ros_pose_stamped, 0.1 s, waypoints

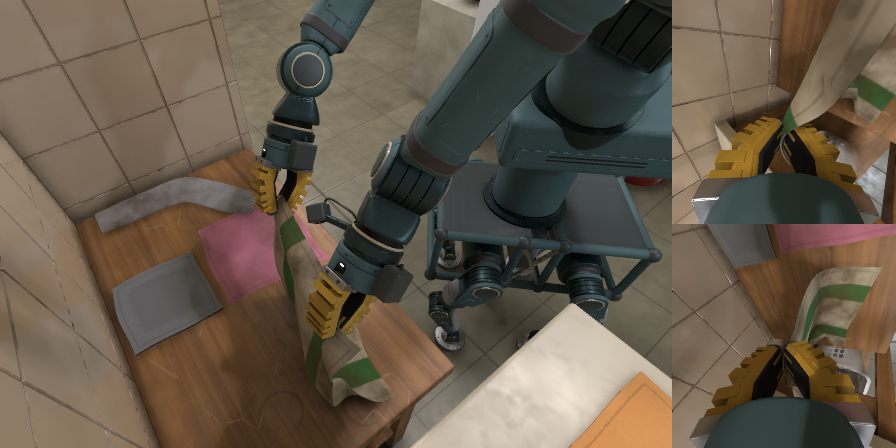R 534 374 799, 18 57 -80, -74 -46 -49, 0. L 421 551 798, 38 56 -73, -55 -49 -67, 1. Camera 367 764 1231, 12 -64 -76, -99 -16 -3
right_pose: {position: {x: 0.5338, y: 0.3738, z: 0.7992}, orientation: {x: -0.854, y: 0.414, z: 0.048, w: 0.312}}
right_gripper: {position: 0.0005}
left_pose: {position: {x: 0.4206, y: 0.5509, z: 0.7982}, orientation: {x: -0.861, y: 0.353, z: -0.075, w: 0.358}}
left_gripper: {position: 0.0006}

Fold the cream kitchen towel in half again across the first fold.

right_pose: {position: {x: 0.5594, y: 0.3880, z: 0.7715}, orientation: {x: -0.837, y: 0.385, z: -0.005, w: 0.389}}
right_gripper: {position: 0.0000}
left_pose: {position: {x: 0.4453, y: 0.5643, z: 0.7717}, orientation: {x: -0.855, y: 0.364, z: -0.074, w: 0.362}}
left_gripper: {position: 0.0002}
